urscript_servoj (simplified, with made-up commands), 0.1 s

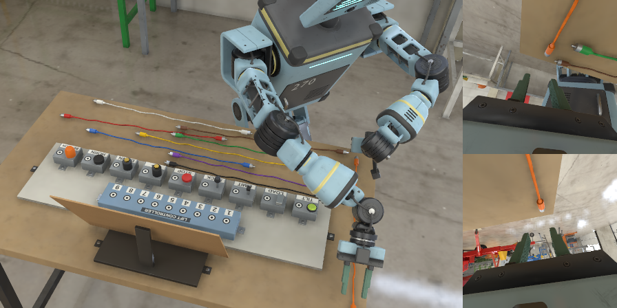R joints 119 22 -120 56 57 -62 -87, 764 -344 81, 56 -50 -65, 66 75 -1, 40. L joints 121 -3 -112 76 130 -108 39, 369 24 91, -57 46 -68, -61 -79 -3, 40. Torso joints 423. Base. Camera 1166 -991 1234, -60 38 -71, 50 87 4
right: servoj([2.0836, 0.3880, -2.0985, 0.9732, 0.9904, -1.0819, -1.5130])
right: rq_move(162)
left: servoj([2.1169, -0.0598, -1.9521, 1.3264, 2.2679, -1.8926, 0.6808])
left: rq_move(163)
set_torso([0.423])
set_base([0.000, 0.000, 0.0000])

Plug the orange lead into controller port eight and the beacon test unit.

right: servoj([2.0233, 0.3421, -2.0892, 0.8611, 0.9851, -1.0313, -1.5366])
left: servoj([2.0466, -0.1130, -1.9766, 1.2467, 2.2427, -1.9260, 0.6220])
set_base([0.000, 0.000, -0.0001])
